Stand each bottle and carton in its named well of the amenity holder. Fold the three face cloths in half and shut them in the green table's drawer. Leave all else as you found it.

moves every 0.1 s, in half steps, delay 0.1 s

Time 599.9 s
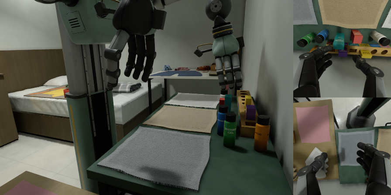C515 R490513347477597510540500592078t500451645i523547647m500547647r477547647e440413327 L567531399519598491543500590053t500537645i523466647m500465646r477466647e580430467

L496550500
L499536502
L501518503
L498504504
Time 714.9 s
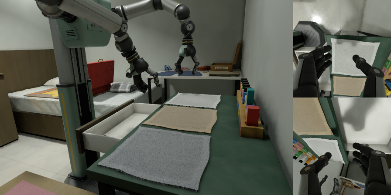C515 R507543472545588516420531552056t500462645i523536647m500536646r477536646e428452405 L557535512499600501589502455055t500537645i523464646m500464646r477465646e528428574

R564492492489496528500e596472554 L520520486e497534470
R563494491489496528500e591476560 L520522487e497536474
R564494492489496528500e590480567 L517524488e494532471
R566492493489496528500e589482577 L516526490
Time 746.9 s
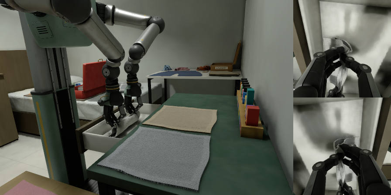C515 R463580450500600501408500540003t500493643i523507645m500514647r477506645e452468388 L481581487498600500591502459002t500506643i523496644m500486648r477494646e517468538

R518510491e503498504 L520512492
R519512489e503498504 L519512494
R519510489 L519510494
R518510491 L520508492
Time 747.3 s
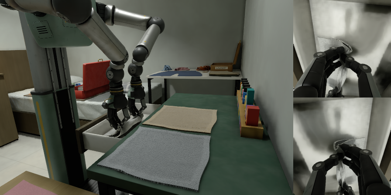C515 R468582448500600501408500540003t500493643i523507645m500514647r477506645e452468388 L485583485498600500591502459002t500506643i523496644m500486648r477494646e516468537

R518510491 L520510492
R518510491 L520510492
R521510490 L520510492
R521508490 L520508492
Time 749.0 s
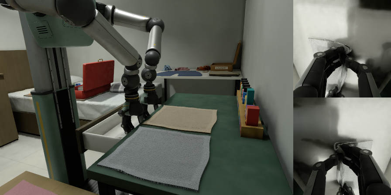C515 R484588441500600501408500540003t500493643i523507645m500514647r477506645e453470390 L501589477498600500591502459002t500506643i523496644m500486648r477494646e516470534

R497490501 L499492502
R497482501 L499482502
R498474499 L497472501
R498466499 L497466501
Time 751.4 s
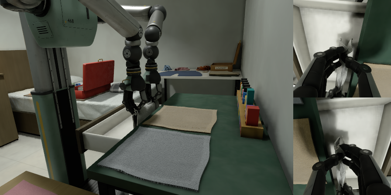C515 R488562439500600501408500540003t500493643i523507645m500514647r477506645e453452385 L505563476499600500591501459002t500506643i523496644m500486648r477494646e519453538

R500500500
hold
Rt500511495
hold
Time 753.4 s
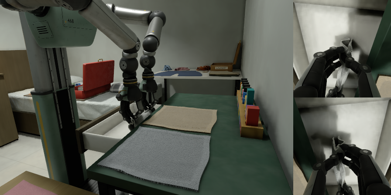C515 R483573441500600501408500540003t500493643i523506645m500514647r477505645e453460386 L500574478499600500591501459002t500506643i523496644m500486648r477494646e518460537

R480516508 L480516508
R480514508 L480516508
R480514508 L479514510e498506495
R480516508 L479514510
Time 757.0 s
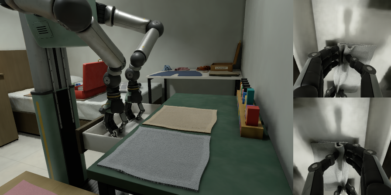C515 R463588450500600501408500540017t500482645i523517646m500517647r477517647e451473389 L481589486498600500591501459017t500518645i523483647m500483647r477483647e515473537

Rt500497500 Lm500497500
Rm500501500
hold
Rt500499500i500502500m500501500r500502500 Lt500501500i500498500m500499500r500498500
Rt500498500m500502500 Lt500502500m500498500
Ri500502500 Li500498500
hold
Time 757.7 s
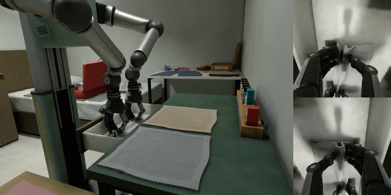C515 R463588450500600501408500540026t500477645i523521647m500521647r477521647e451473389 L481589486498600500591501459026t500523645i523479647m500479647r477479647e515473537

Rt500499500i500501500m500501500r500501500 Lt500501500i500499500m500499500r500499500
Rt500499500i500501500m500501500r500502500 Lt500501500i500499500m500499500r500498500
Rt500499500i500501500 L497498501t500501500i500499500r500499500
R497494501 L497494501
R497486501 L497486501
R500478500 L498478499
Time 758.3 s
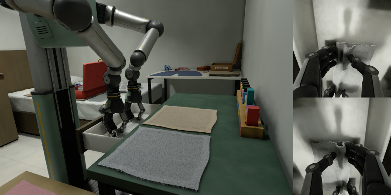C515 R463587450500600501408500540029t500476645i523523647m500523647r477523647e451473389 L480588486498600500591501459029t500524645i523477647m500477647r477477647e515473537

R500472500 L498472499
R500466500 L499466502
R497460501 L499460502
R497458501e507468495 L497458501
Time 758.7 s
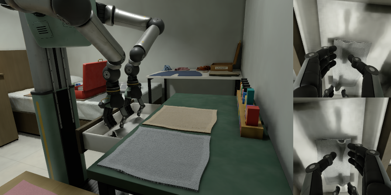C515 R463581450500600501408500540029t500476645i523523647m500523647r477523647e452470388 L480582486499600500591501459029t500524645i523477647m500477647r477477647e516469538

R497454501 L498454499
R500454500 L498454499e508464497
R500456500 L498454499e507466499
R497460501 L497458501e504472500
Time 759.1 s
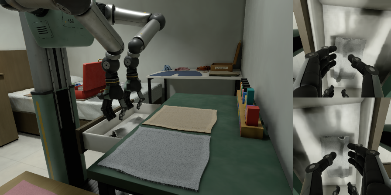C515 R463571450501600501408500540029t500476645i523523647m500523647r477523647e453463387 L480572486499600500591501459029t500524645i523477647m500477647r477477647e518463538

R499466502 L497468501
R499480502 L500482500
L497494501
hold
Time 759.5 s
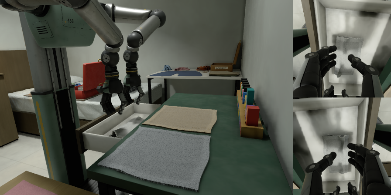C515 R463565450500600501408500540029t500476645i523523647m500523647r477523647e453458386 L480566486499600500591501459029t500524645i523477647m500477647r477477647e519458539

hold
R506492492t500499500i500501500m500501500r500501500 L508492493t500501500i500499500m500499500r500499500
R519482485t500495500i500505500m500505500r500504500 L520482486t500505500i500495500m500495500r500495500
R532474476r500505500 L534474477
R538470468i500504500m500504500 L541468471500498500500m500496500
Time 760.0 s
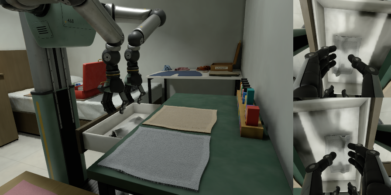C515 R466564448500600500408500540031t500475645i523524647m500524647r477524647e452456385 L483565485499600500591501459031t500525645i523476647m500476647r477476647e519457538

R544468466 L545466467
R545470464 L546468465
R545474462t500496500i500504500m500504500r500503500 L545472464t500504500i500496500m500496500r500496500
R545476462t500493500i500506500m500506500r500506500 L547476463t500507500i500494500m500494500r500494500
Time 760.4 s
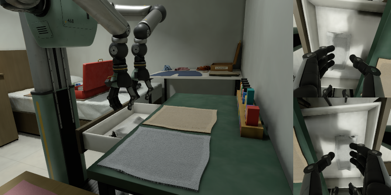C515 R475557441500600501408500540039t500471645i523528647m500528647r477528647e450450381 L493558478498600500592502460038t500529645i523472647m500472647r477472647e519451537

R546482460i500506500m500506500 L548482461i500494500m500494500
R549486460e500482496 L550486462
R549490460e502482501 L548490461
R548492461e503492499 L549492460
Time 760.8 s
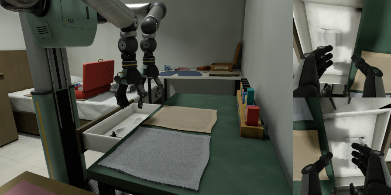C515 R486553432500600501408500540050t500465645i523533647m500533647r477533647e448446379 L504554469498600501592502460050t500535645i523467647m500467647r477467647e519449533

R546492460e503496504 L549492460
R547490459 L549492460
R549492460 L549492460
R548494461 L548494461e489494454
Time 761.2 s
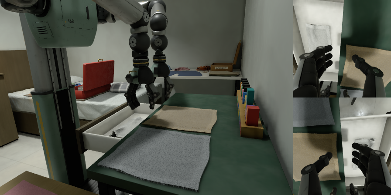C515 R497552423500600501408500540052t500465645i523534647m500534647r477534647e448444379 L515553460498600501592502460051t500535645i523466647m500466647r477467647e517448526

R550496462 L552496463
R552500463 L553498464
R551504465 L553504466499502497500
R554506467500502500500 L554506467
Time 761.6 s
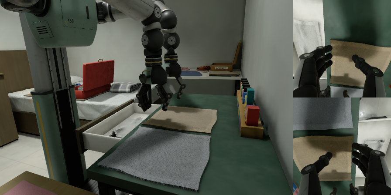C515 R509551414500600501408500540052t500464645i523534647m500534647r477534647e451444382 L527552451498600501591502460051t500536645i523466647m500466647r477467647e515447516

R552508468 L554510468500502500500
R552508468498502499500 L553510470
R542506474 L543508477
R528504485 L530504484499502497500
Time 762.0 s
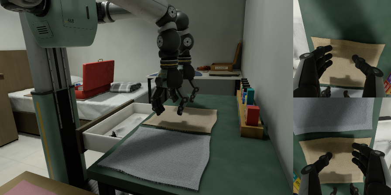C515 R521553406500600501409499541052t500464645i523534647m500534647r477534647e457447389 L539555443498600501591502458051t500536645i523466647m500466647r477467647e509451504

R512500493 L512500493
hold
hold
R499498502
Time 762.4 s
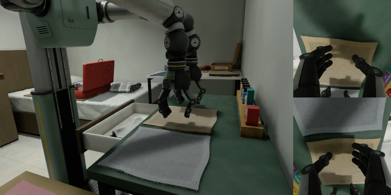C515 R525554404500600501409500541052t500464645i523534647m500534647r477534647e459449392 L544555441499600500590501457051t500536645i523466647m500466647r477467647e505453498

hold
hold
hold
hold
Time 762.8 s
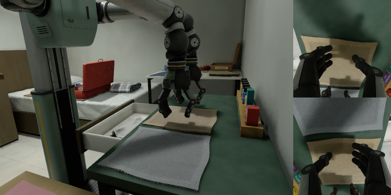C515 R525554404500600501409500541052t500464645i523534647m500534647r477534647e459449393 L544555441499600500591501457051t500536645i523466647m500466647r477467647e505453498

R496496503 L495498506
hold
R496498503
hold
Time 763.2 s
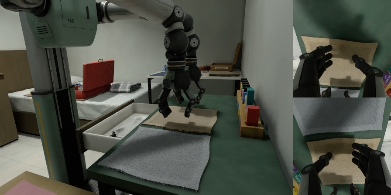C515 R525554404500600500409500541052t500464645i523534647m500534647r477534647e459449393 L543555441499600500591501458051t500536645i523466647m500466647r477467647e505453499

hold
L496496504
R496500503500502500500 L496500504
R498506504 L497504505
R498514504500502500500 L497512505
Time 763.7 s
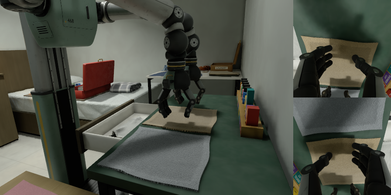C515 R525555404500600501409500542052t500464645i523534647m500534647r477534647e459449392 L543556441499600500591501458051t500536645i523466647m500466647r477467647e506453499

R498520504500502500500 L497516505500502500500
R497522501500504500500 L496520504
R499522502 L496520504498502499500
R498520504501502498500 L496518504
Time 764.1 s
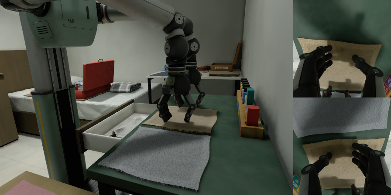C515 R525559404500600501410500544052t500464645i523534647m500534647r477534647e459452394 L543560441499600500590501457051t500536645i523466647m500466647r477467647e505456498

R496514503 L497512505
R497508501 L496506503
hold
hold
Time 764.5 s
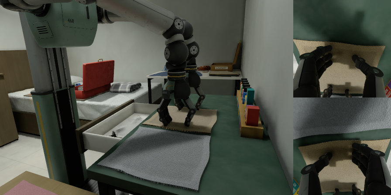C515 R526563405500600501410500544052t500464645i523534647m500534647r477534647e459454394 L543562441499600500590501456051t500536645i523466647m500466647r477467647e504458498

hold
R496500503r500500499 L497500505
R496502503 L497502505
L496504503
R497502501 L496504503
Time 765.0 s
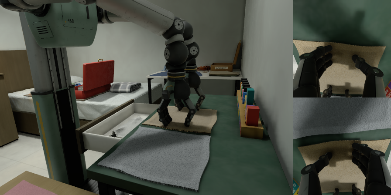C515 R525563405500600501410500544052t500464645i523534647m500534647r477534646e459455394 L543563442499600500590501456051t500536645i523466647m500466647r477467647e504458498

L496504503
R496504503 L496504503r500499500
Rr500500501 L496504503
hold
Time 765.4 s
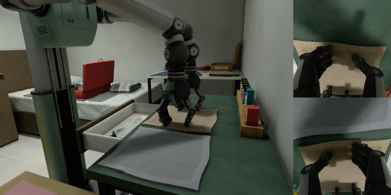C515 R525563405501600501410500544052t500464645i523534646m500534647r477534646e460455395 L543563442499600500590501456051t500536645i523466647m500466647r477467647e504459497

hold
hold
Rt500500499r500501500
Lr500498500
Rm500501500 L496504503
Ri500501500
R497504501 Lr500498500
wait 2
Rt500500501 L496504504500500500500t500499500i500501500m500501500r500501500
R496504503499500502500t500504500i500498500m500498500r500497500 L496504504501500503500t500495499i500503500m500503500r500502500
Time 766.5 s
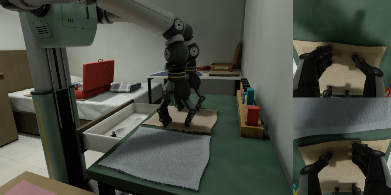C515 R525563405500600501410500544052t500464644i523534646m500534646r477534647e460455395 L543564442499600500590501456051t500535645i523466647m500466647r477466646e503459497

R496504503501500503500t500510498i500495499m500495499r500494499 Lt500490498i500505499m500505499r500505499
R497504501t500516497i500492499m500492499r500491499 L496504503t500484497i500508499m500508499r500507499
R497504501t500515497i500492499m500491499 Lt500484497i500509499m500508499r500508499
Rt500513498i500491499m500491499r500492499 L496504504t500486497i500509499m500508499r500508499
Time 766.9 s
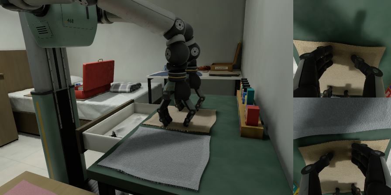C515 R525563405499600502410498544044t500470644i523532646m500532646r477531646e460455396 L543564441498600500590502456043t500530644i523468646m500469646r477469646e502460496

Rt500510498i500491499m500491499r500491499 Lt500489497i500509499m500509499r500508499
R500504500i500492499m500492499r500491499 L500504504500500500500t500493498i500509499r500507499
Rt500503500 L501504503t500498501r500505500
Rt500499501i500495500m500496500r500495500 Lt500502502i500505500
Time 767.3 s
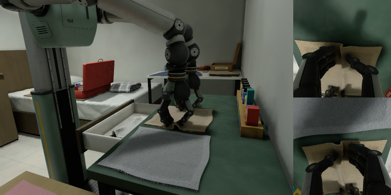C515 R525563405499600502410498544023t500482641i523525645m500524645r477525646e460456396 L543564442497600501590503456023t500517641i523474646m500476646r477476645e502460495

R501504498t500498502 L501506503t500503502m500502500
Rt500497502i500498501m500499501r500498500 Lt500504502r500501501
Rt500499501i500497500m500498500r500497500 Lt500502501i500504500m500503500r500502500
Rm500497500r500496500 L501504503
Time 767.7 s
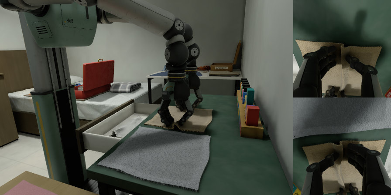C515 R525563405499600502410498544022t500482643i523523646m500522646r477522646e460456396 L543564442497600501590503456022t500518643i523476646m500477646r477478646e501461495

Rt500504499i500494499m500495499r500494499 Lt500497500i500506500m500505500r500504500
Rt500506499i500493499m500494499r500493499 Lt500493498i500508499m500506499r500506499
Rt500508497i500492498m500493498r500492498 Lt500491497i500509498m500508498r500507498
Rt500508497i500492498m500493498r500492498 Lt500491497i500510498m500508498r500508498
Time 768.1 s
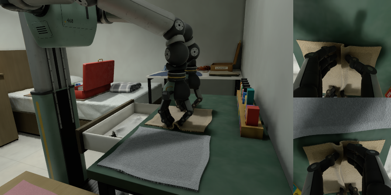C515 R525563405499600502410498544017t500485642i523520646m500519646r477521646e460456396 L543564442497600501590503456017t500515642i523477647m500480646r477480646e502461495

R501502498t500507498i500492499m500494499r500491498 Lt500493498i500510498m500507499
R501502498m500495500 Li500509498r500505499
Ri500495500m500495500r500493499 L504504502t500496499i500509498m500505499r500504499
R501502498t500504499i500494499m500494499r500495499 Lt500496499i500509498m500506499r500504500
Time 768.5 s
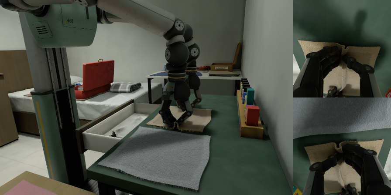C515 R525564405499600502410498544006t500491640i523515645m500515645r477514645e460456396 L543564442497600501590503456006t500508640i523482645m500484645r477486644e502461495

R501504498t500504499m500494499r500496500 Lr500504500
Rt500504499i500494499r500496500 L501504503t500496499i500506499m500506499
Rt500504499i500494499m500494499 Lm500507498r500504499
Rt500505499i500494499m500493499r500496499 Lt500496499i500504500r500504499
Ri500494498 Li500504499m500508498r500504499
Ri500493498m500492498r500496499 Lt500495498r500504499
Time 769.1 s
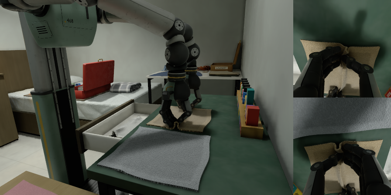C515 R525563405499600502410498544004t500492641i523513645m500514646r477510645e460456397 L543564442497600501590503456004t500507641i523488645m500485645r477489645e501461495

R501504498t500506498 Li500505499
Rm500491498r500496499 Lr500504499
Ri500496499 Lm500508498
Rt500506498i500497500r500496499 Lt500495498
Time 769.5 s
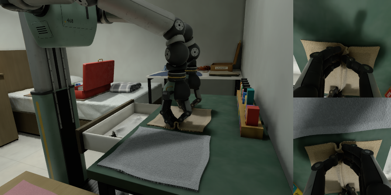C515 R525563405499600502410498544003t500493642i523508644m500514646r477509645e460456396 L543564442497600501590503456003t500507641i523489645m500485646r477490645e501461495

Rt500507497m500490497
Ri500498500r500496499
Rm500489497 Lm500509498
R501502498t500507497 L501504503t500494498i500505499
R501498498 L501500503
R501494498i500499500r500496499 L501494503
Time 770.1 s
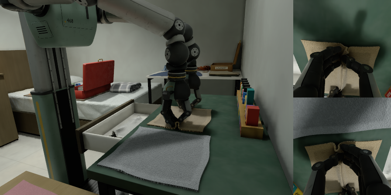C515 R525563405499600502410498544003t500494642i523505644m500514647r477507645e460456396 L543564442497600501590503456003t500507641i523489645m500486646r477490645e501461495

R498486499t500508497i500498500 L501488503r500504499
R496478500r500496499 L498480504t500493497i500504499m500509497r500504499
R496472500m500489496 L496472504r500504499
R496468503t500509496i500498499m500488496r500496498 L495466506m500510497
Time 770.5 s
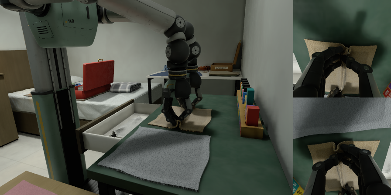C515 R526561404499600502410498544002t500494642i523504644m500514647r477506645e460454395 L544562441497600501590503456002t500507642i523493645m500486646r477492645e503458496

R496466503 L495466506r500504499
R497466501498500499500 L497466505t500492497
R497466501 L496466504498500499500
R497466501 L498464504499500497500i500502500r500504499
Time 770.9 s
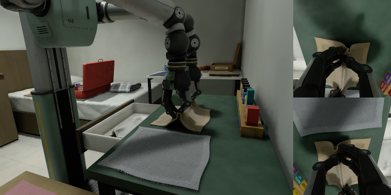C515 R526554405500600501410499544002t500494643i523503644m500514647r477505644e459449393 L543555442498600501590502456002t500507642i523495644m500487647r477493645e506453499

R497464501 L497464505t500491496m500511497
R496464503 L496464503
R496464503 L496464504i500502499m500511496r500505498
R497464501 L496464503t500491496m500511496
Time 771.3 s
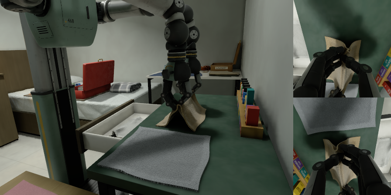C515 R525546405500600501410499544002t500494643i523503644m500514647r477505644e458445391 L543547442499600500590501456001t500506642i523496644m500487648r477493645e508448502

R497464501r500497499 L498464504
R497464501 L498466504
R497464501 L496464503m500512496
R496468503 L496466504
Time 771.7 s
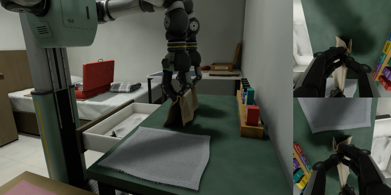C515 R525539405500600501410499544002t500494643i523503644m500514647r477505644e457440390 L543540441499600500590501456001t500506643i523496644m500487648r477494645e508443503

R496468503499500497500 L497468505
R497474501 L498474504
R497476501500500500500 L496476503t500490495
R497482501 L496482503
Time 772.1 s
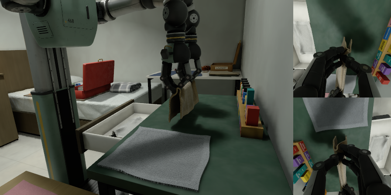C515 R525532405501600501410501544002t500494643i523503644m500514647r477505644e456436389 L543533442499600500590501456001t500506643i523497644m500487648r477494645e509439504

hold
hold
hold
hold
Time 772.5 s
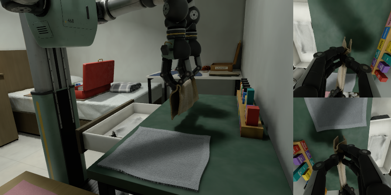C515 R525530405500600501410500544002t500494643i523503644m500514647r477505644e456435389 L543531442499600500590501456001t500506643i523497644m500487648r477494645e509438504

hold
L498500504
hold
hold
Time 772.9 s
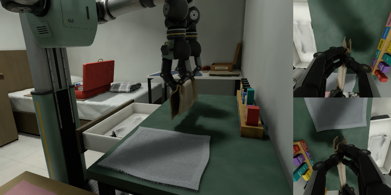C515 R525530405500600501410500544002t500494643i523503644m500514647r477505644e456435389 L543531442499600500590501456001t500506643i523497644m500487648r477494645e509438504

hold
hold
hold
hold
